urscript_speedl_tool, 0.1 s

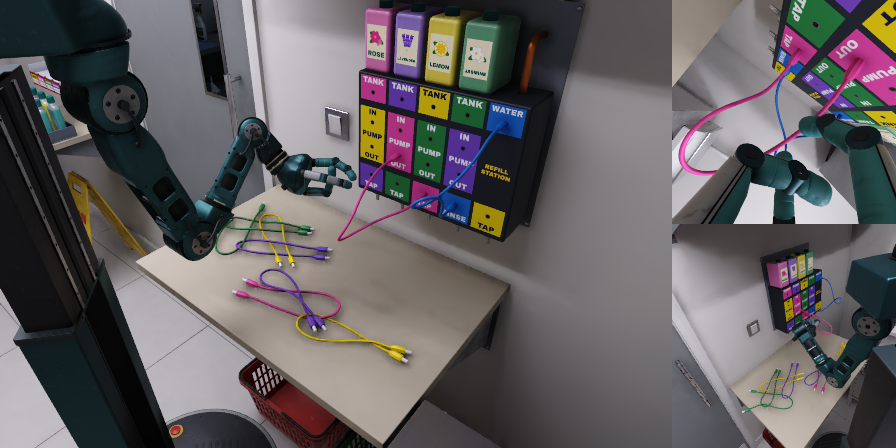R 12 522 921, 95 14 -27, 16 -99 6, 37, tips 0 30 106, 22 13 152, -23 13 152. Base. Camera 1713, -1 56 83, 100 2 0

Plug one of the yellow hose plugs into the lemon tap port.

speedl(in_tool([0.049, -0.259, -0.087, 0.47, -0.39, 0.62]), a=5)
rq_move(192)
set_thumb([0.000, 0.000, 0.000])
set_index([0.000, 0.000, 0.000])
set_middle([0.000, 0.000, 0.000])
set_base([0.000, 0.000, 0.00])
